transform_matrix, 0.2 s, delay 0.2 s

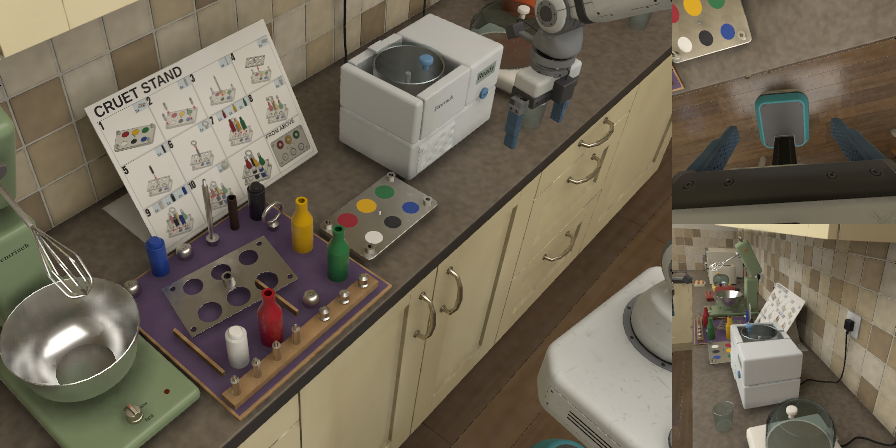R 427 -44 251, 0 0 -100, 0 -100 0, 110. Base. Camera -143 856 1011, 55 -45 -70, -62 -78 1
matrix: 1.000 0.000 0.001 0.427 0.000 -1.000 -0.001 -0.044 0.001 0.001 -1.000 0.251; gripper: 0.110
base: 0.000 0.000 0.000

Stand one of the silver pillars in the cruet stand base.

matrix: 1.000 0.000 0.000 0.427 0.000 -1.000 0.000 -0.044 0.000 0.000 -1.000 0.250
base: -0.001 -0.001 0.075
